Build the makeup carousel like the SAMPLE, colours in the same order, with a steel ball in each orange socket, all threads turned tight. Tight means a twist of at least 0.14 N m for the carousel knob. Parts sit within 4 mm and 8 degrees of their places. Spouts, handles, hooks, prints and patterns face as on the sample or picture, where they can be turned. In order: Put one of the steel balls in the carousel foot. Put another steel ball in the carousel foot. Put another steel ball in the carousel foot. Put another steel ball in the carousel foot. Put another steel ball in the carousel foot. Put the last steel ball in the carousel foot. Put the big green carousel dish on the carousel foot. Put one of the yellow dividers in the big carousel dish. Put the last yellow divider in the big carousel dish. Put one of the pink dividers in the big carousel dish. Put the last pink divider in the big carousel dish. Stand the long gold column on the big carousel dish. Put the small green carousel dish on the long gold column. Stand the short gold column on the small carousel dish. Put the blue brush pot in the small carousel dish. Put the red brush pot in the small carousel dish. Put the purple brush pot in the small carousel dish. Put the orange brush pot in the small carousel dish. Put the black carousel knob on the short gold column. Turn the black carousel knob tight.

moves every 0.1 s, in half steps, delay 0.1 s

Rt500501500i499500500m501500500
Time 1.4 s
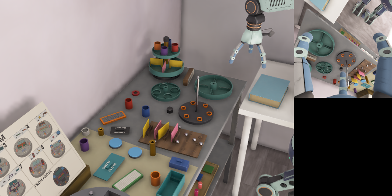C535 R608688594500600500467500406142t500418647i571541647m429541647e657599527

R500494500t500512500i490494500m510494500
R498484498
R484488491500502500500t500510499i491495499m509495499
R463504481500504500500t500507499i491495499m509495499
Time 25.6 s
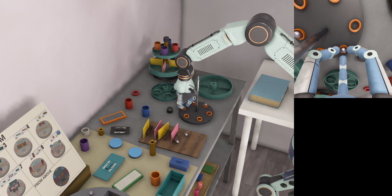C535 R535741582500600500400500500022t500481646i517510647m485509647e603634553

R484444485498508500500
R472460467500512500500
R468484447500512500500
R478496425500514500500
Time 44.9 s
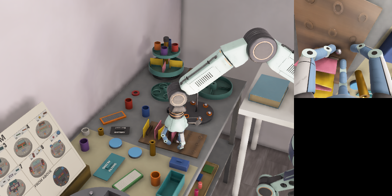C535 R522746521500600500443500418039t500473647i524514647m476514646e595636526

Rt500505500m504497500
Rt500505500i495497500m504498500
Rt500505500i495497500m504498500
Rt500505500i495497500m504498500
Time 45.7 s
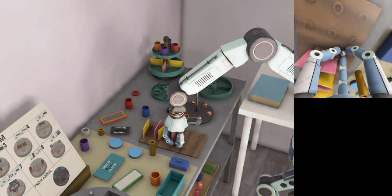C535 R522746520500600500443500418015t500485647i513507647m485509647e595636526

Rt500503500i499499500m502499500
Rt500503498i494497496m504497497
Rt500506496i490495494m509495495
Rt500507495i489494493m510494494
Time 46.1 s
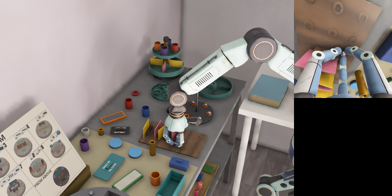C535 R522746521500600500443500418012t500487647i511506647m486508647e595636526

Rt500507496i490495495m510495495
hold
Ri491495495
hold
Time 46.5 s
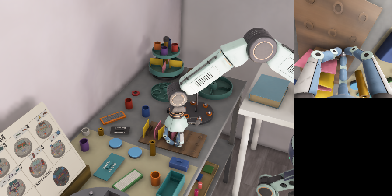C535 R522747521500600500443500418011t500487646i511506646m486508646e595636526

hold
R500486500500502500500
R500466502500504500500
R502440508500514500500
R505420515500526500500
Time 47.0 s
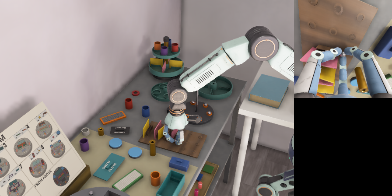C535 R522741521500600500441500420011t500487646i511506646m486508646e596635526

R513422532500532500500
R517432552500532500500
R523458571500532500500
R530482584500534500500
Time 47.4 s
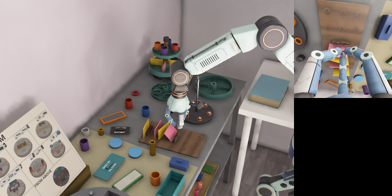C535 R525726530499600500424500436011t500487646i511506646m486508646e603627529

R533504589500536498500
R534516593500536498500
R532528593500536500500
R531534589500536500500
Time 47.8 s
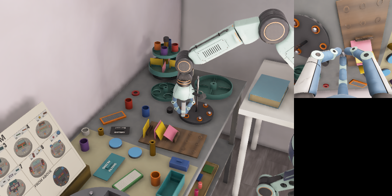C535 R532727550500600500409500459011t500487646i511506646m486508646e607624537

R528538576502532500500
R523540559502526500500
R511534534502516500500
R505526515500508500500
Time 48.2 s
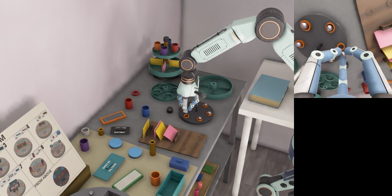C535 R537735565500600500402500480011t500487646i511506646m486508646e607625544

R503516505500504500500
R500504500
hold
hold
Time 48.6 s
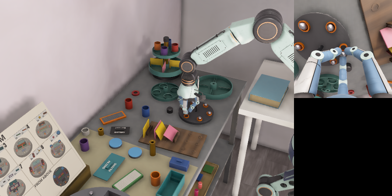C535 R538738566500600500402500482011t500487646i511506646m486508646e606627545

R500504500
R500510500
R500518500
R500520498
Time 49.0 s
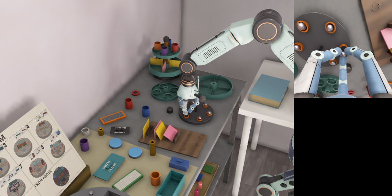C535 R537740566500600500402500482011t500487646i511506646m486508646e606627545

R502518498
R500512500
hold
hold
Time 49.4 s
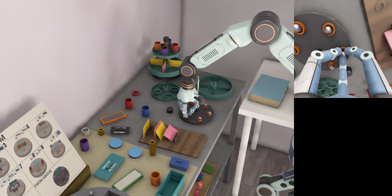C535 R537743566500600500402500482011t500487646i511506646m486508646e604629546

hold
Rt500503499i495497498m505497498
R500498500t500501500i499500500m501500500
R500496500t500498500i502501500m498501500
R500492500t500496500i504502500m496502500
R500480500t500489499i511506499m491505499
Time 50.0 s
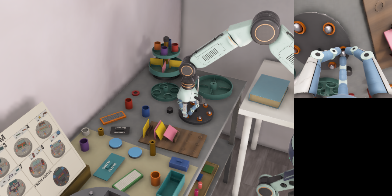C535 R537742566500600500402500482014t500486646i512507647m485509647e605629546

R500466500t500477500i521512500m481511500
R500438500500498500500t500473501i528516500m473516500
R500412500500494502500t500465501i532519500m468519500
R500398500500494502500t500473500i524514500m477513500
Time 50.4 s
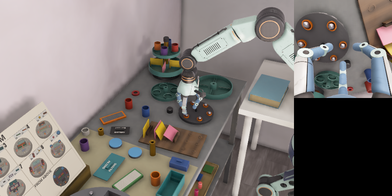C535 R537732566499600500402499481065t500461647i535520647m464521647e608625545

R500390502500494500500
R506392507500494498500t500493499
R512394516498494500500
R520404528498494500500
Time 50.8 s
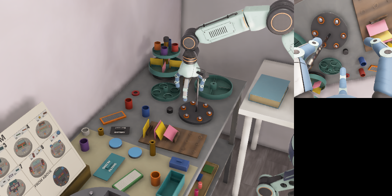C535 R538708567499600500403499476107t500438647i553531647m446531647e616618542

R529418541500494500500
R540438553500494500500
R551454565500494500500
R559476575500494500500
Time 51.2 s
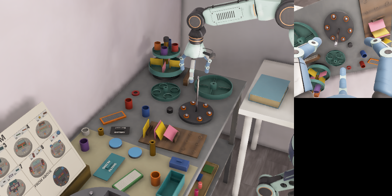C535 R546692577498600499404498472108t500438646i554531647m446531647e624613543

R564494580500494500500
R567508586500494500500
R567518586500494500500
R567524586500494502500
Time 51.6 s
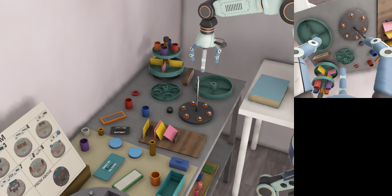C535 R559691595497600498406497467108t500438646i554531647m446531647e630610547

R565528582500494500500
R565532582502494500500
R564540580502494500500
R561550575500494500500
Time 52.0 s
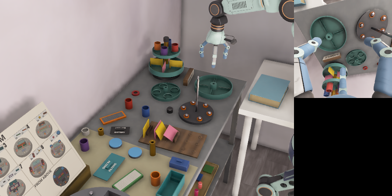C535 R574698614496600498407496463108t500438646i554531647m446531647e633611553

R556560572500494502500
R548572563502494502500
R542582552502494500500
R533592540502494500500
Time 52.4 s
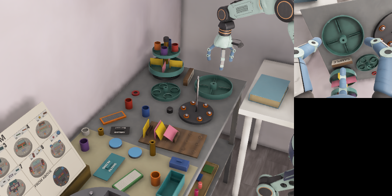C535 R585712629495600498409495458108t500438646i554531647m446531647e633615563

R525600531500494500500
R514592519500494502500
R508580510
R505556505502498500500
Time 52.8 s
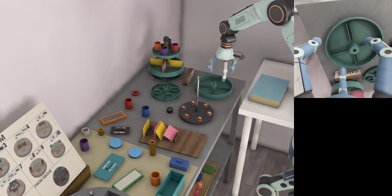C535 R589733635495600497411494454108t500438646i554531647m446531647e630623573

R502534502
R500516500
hold
hold
